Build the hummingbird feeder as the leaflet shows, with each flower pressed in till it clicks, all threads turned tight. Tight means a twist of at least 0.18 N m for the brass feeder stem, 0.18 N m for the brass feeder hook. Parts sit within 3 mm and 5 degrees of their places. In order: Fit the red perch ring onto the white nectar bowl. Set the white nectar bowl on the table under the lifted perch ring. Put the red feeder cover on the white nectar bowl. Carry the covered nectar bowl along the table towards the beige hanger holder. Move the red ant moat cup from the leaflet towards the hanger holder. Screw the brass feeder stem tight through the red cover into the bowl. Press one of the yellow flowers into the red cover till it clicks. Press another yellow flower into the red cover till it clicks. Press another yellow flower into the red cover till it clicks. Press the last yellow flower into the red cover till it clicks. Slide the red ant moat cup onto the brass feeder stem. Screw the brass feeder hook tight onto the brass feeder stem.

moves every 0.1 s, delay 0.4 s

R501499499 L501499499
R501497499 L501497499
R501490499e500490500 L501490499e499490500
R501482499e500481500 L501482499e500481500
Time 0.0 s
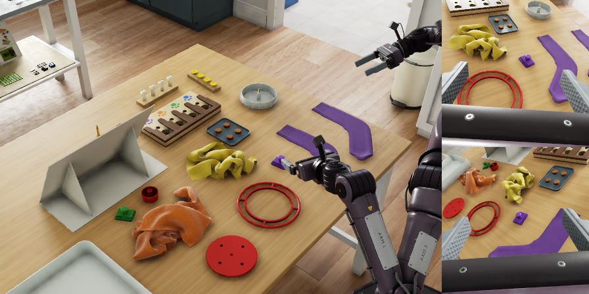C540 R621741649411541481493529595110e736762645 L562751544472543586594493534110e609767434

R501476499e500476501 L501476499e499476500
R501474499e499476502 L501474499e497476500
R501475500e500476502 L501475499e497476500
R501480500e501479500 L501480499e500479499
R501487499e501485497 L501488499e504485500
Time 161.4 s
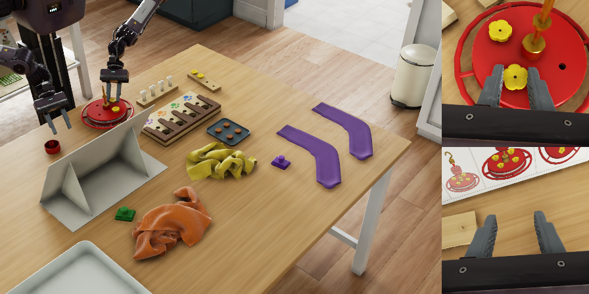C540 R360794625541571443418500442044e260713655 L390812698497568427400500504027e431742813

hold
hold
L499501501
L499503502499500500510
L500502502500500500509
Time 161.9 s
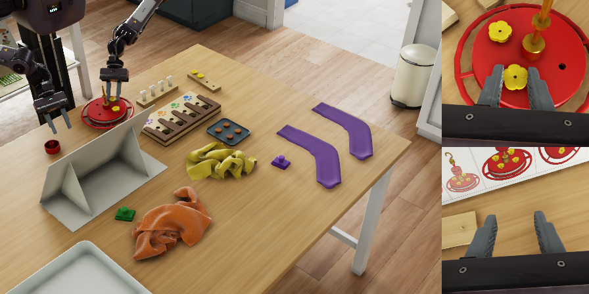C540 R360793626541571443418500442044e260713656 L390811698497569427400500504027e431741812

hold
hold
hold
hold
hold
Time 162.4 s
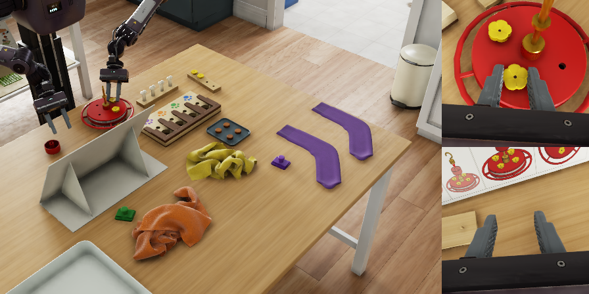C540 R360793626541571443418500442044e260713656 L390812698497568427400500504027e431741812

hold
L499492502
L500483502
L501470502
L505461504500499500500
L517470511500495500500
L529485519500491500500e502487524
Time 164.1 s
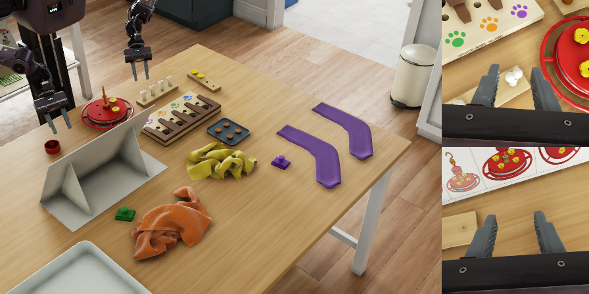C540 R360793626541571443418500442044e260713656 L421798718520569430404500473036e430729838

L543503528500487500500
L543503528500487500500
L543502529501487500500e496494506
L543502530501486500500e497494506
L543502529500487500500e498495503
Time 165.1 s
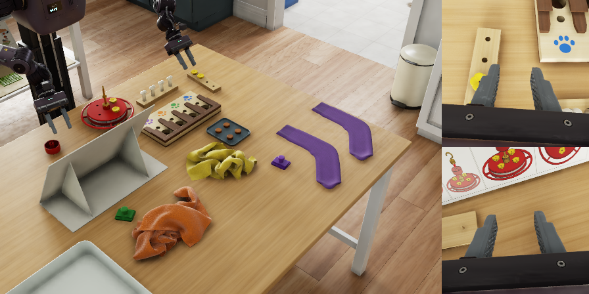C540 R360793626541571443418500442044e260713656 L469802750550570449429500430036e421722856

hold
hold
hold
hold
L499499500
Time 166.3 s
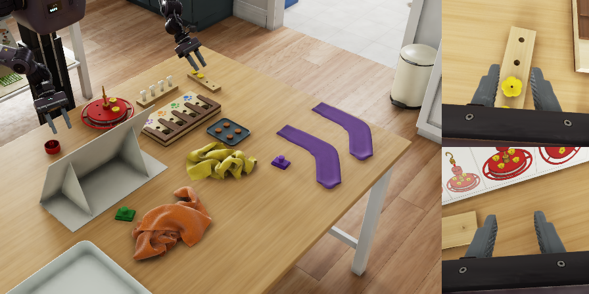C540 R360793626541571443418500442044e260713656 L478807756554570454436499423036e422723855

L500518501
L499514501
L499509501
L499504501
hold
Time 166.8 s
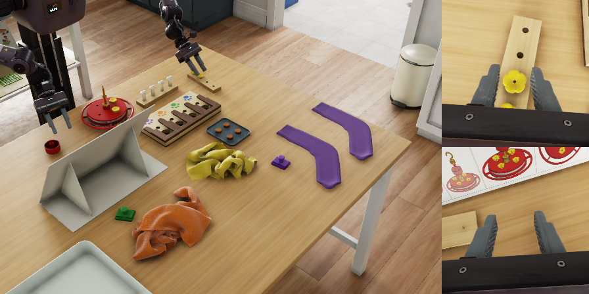C540 R360793626541571443418500442044e260713656 L478815757555571455437500423036e423726853

hold
L499499500500500499464
hold
hold
hold
hold
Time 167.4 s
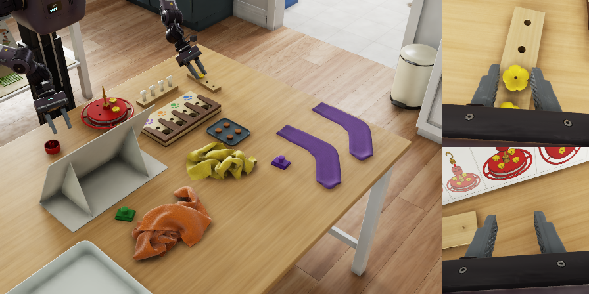C540 R360793626541571443418500442044e260713656 L478819757555570455437500423036e423727851

hold
L500492501
L499481501
L499465501
L497454500
L490456498500502501500
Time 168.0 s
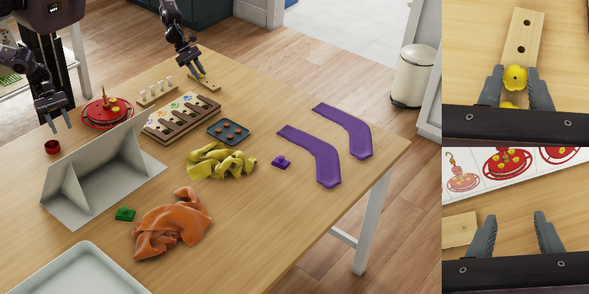C540 R360793626541571443418500442044e260713656 L478818757555570455437501423027e423727851

L480466495500504500500
L466480491500507500500
L454493489500510500500
L448499488500511500500
L446501487500512500500
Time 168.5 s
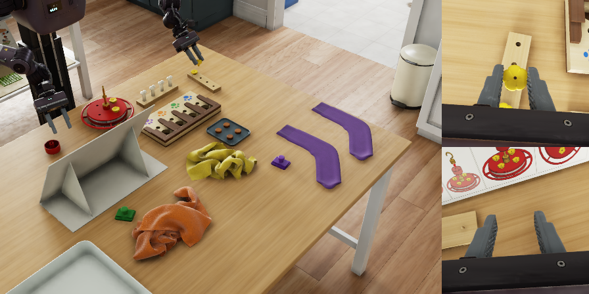C540 R360793626541571443418500442044e260713656 L475799756554570454435500424027e420722857

L445502487500512500500
L445503486500511501500
L445502486500511500500
L446502487500512500500
L445502486499512500500e509506490
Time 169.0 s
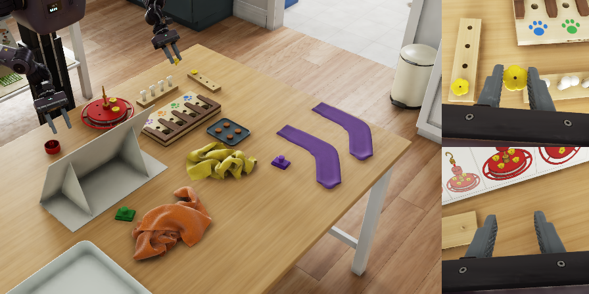C540 R360793626541571443418500442044e260713656 L449796749545570445422501438027e417720861

L447502485499512500500
L450502481500513500500
L452503478500514501500
L456503474500515501500
L460503469500516500500
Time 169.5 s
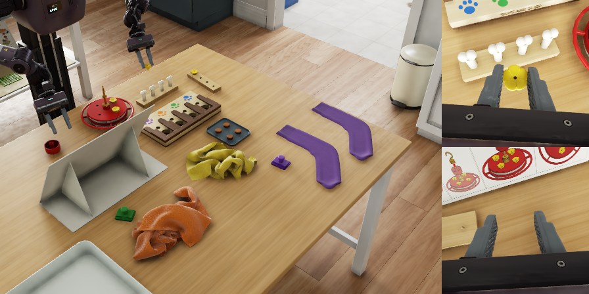C540 R360794626541571443418500442044e260713656 L419797741531570436410501457027e419723858

L463503465500516500500e516514453
L465502462500517500500e514511449
L468503459500518500500e510510447
L471503456500518500500
L471502455500519500500
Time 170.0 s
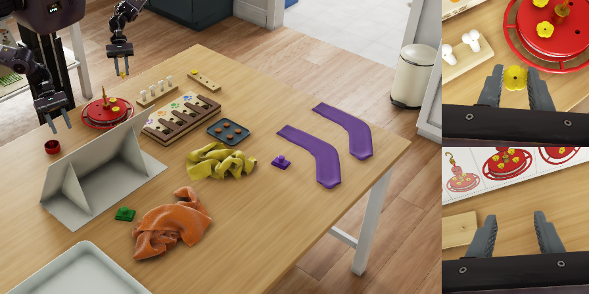C540 R360793626541571443418500442044e260713656 L395799725512570430401500483027e428732842

L473504457500518501500
L480511468500514501500
L487517481499509500500
L494513493499504500500
hold
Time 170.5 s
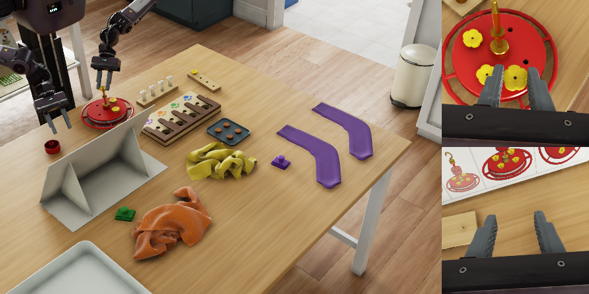C540 R360794626541571443418500442044e260713656 L378801701488571430402500518027e433737813

hold
hold
hold
hold
hold
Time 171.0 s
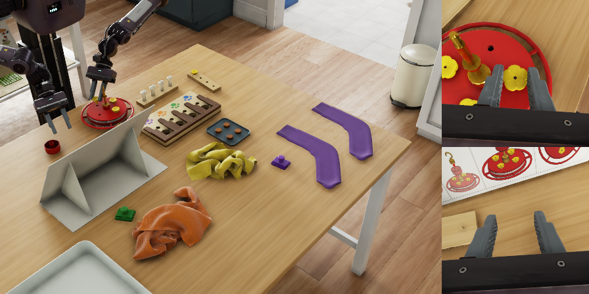C540 R360793626541571443418500442044e260713656 L374807693479570432404500529027e431741801

L501499502
hold
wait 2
L499502501
L498505502
L498507502
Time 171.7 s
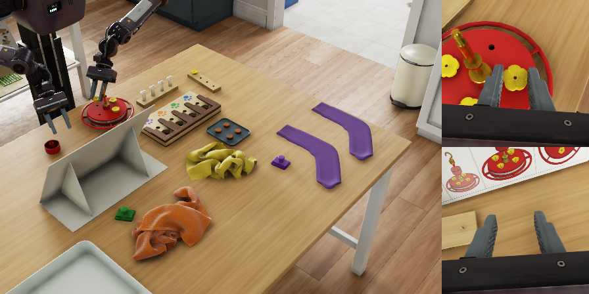C540 R360794626541571443418500442044e260713656 L374807693479570432404500529027e431741802

L499508502
L500508501
L500506501
L500503501
hold
hold
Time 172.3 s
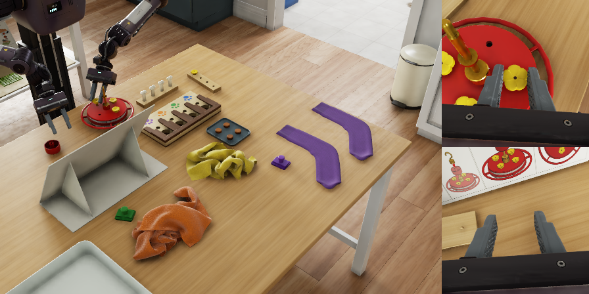C540 R360794626541571443418500442044e260713656 L374810693479571432404500529027e430742802

hold
L500503502
L500506502
L500509502
L500511502
L500512502
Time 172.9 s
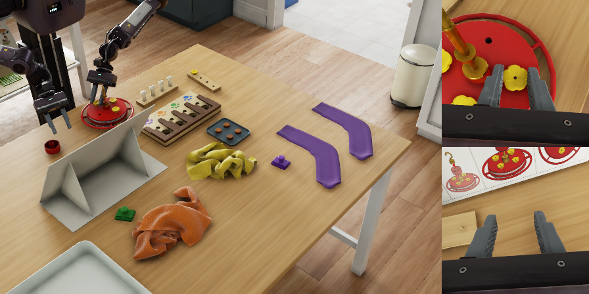C540 R360794626541571443418500442044e260713656 L374812693479570432404500529027e430743801

L500510502
L500507502
L500503502
L500499502
L500495502
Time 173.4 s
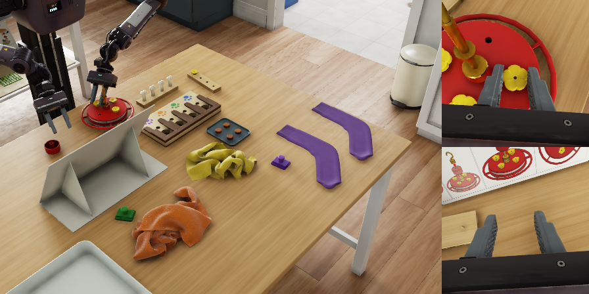C540 R360793626541571443418500442044e260713655 L374812693479569431404500529027e430744802

L499494501
L499495501
hold
hold
hold
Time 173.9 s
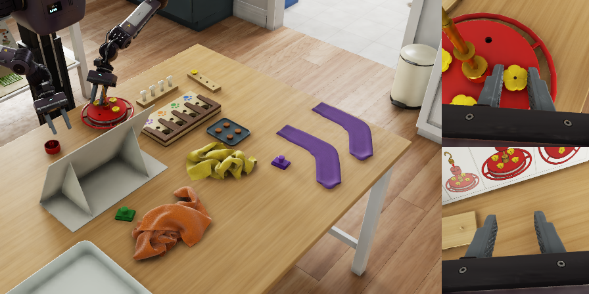C540 R360794625541571443418500442044e260713656 L374812693479571432404500529027e430743802

L501501501
L500503501499500500510
L499502502499500500509
hold
hold
hold
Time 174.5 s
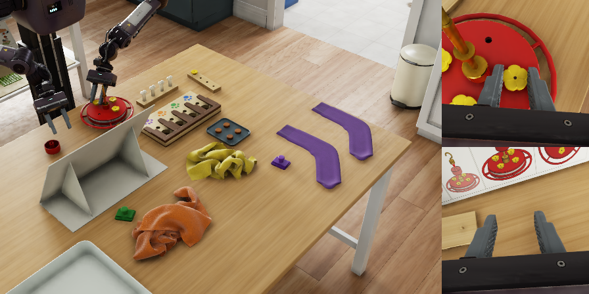C540 R360794626541571443418500442044e260713656 L374811693479571432404500529027e430743801

hold
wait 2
L500492501
L501482501
L502469503e506482499
L505461505500498500500
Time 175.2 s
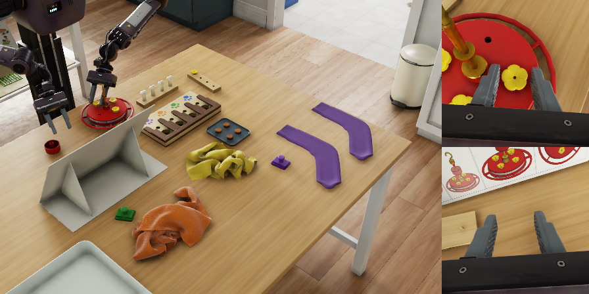C540 R360794626541571443418500442044e260713656 L373812693479570432404500529036e430744802

L516470513500494500500
L529486522501490500500
L539496528500487500500
L543500530500486500500
L543503531500485500500
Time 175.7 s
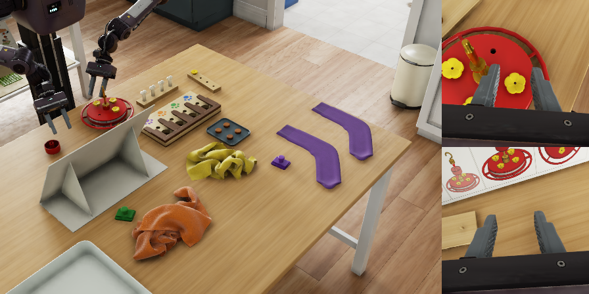C540 R360794626541571443418500442044e260713656 L375800694480570431404500528036e432737803

L543503530500485500500
L542504531501485500500
L543503531501485500500
L543503532500485500500
L543502532500485500500
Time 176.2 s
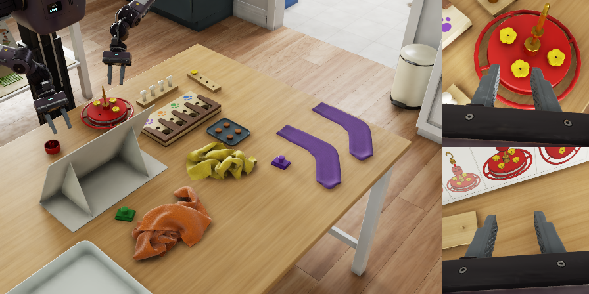C540 R360793626541571443418500442044e260713656 L395797708497570429400499504036e433733824

L543502532500485500500
L543503531500485500500
L543503531500485499500
L543503532501485499500
L542503532501485500500
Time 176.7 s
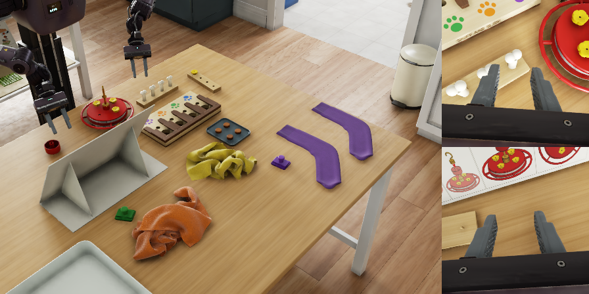C540 R360794626541571443418500442044e260713656 L419799725517571432403499475036e427728845

L542503533500485500500
L543502533500485500500
L543502533500485500500
L541502532500485500500
L539504531501486500500
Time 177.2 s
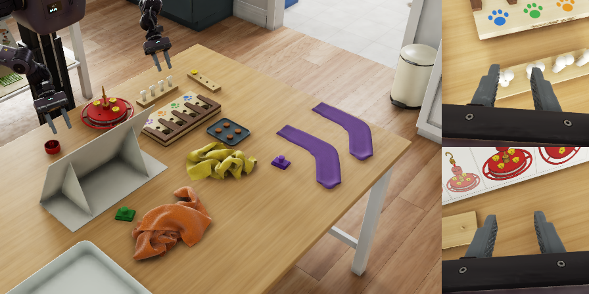C540 R360793626541571443418500442044e260713656 L443801743536572440414500449036e420723857

L530511523501489500500
L518517514500493500500
L507513507
hold
hold
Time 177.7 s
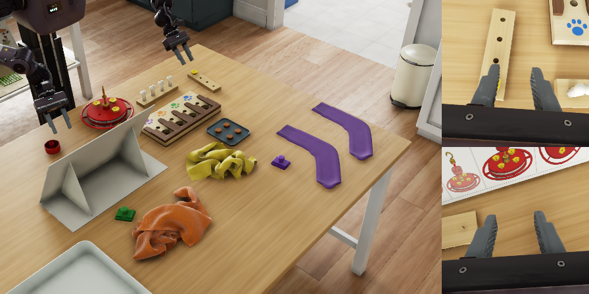C540 R360793626541571443418500442044e260713656 L466802761550572452432500427036e415720863

hold
hold
hold
hold
L499499499
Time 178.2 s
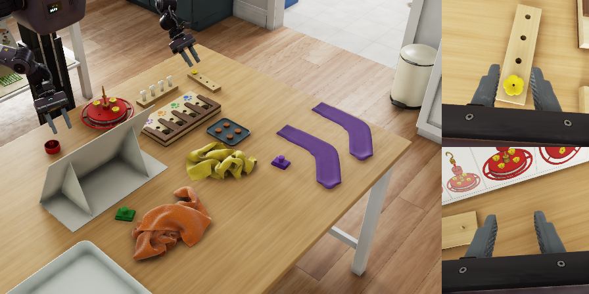C540 R360793626541571443418500442044e260713656 L471807765553572455436500423036e416721862

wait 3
L499509501
L499518502500499499500e507505491
L499521501
L500518500
L498515501
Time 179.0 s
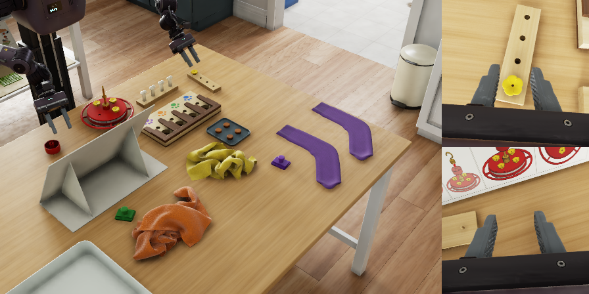C540 R360793626541571443418500442044e260713656 L471807765553572456436500423036e416721862

L499509502
L499504501
hold
hold
L499499500500500500464
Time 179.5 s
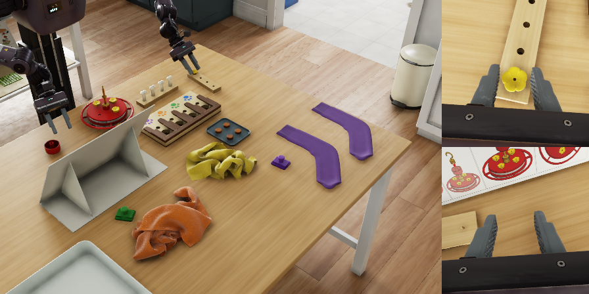C540 R360794626541571443418500442044e260713656 L471817765554572456437500422036e419724858

hold
hold
hold
hold
hold
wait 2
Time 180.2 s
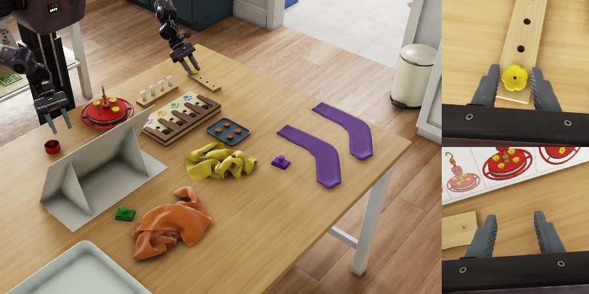C540 R360793626541571443418500442044e260713656 L471819765554572456437500422031e419724858

hold
Le499503501
Le497507502
hold
Le497507502
hold
Le497507502
Le496509502
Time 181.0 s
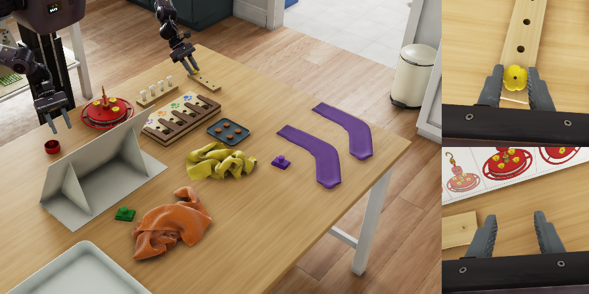C540 R360793626541571443418500442044e260713656 L471819765554572456437500423027e418726859

Le496509502
Le496509502
Le496510501
Le495510502
Le495510502
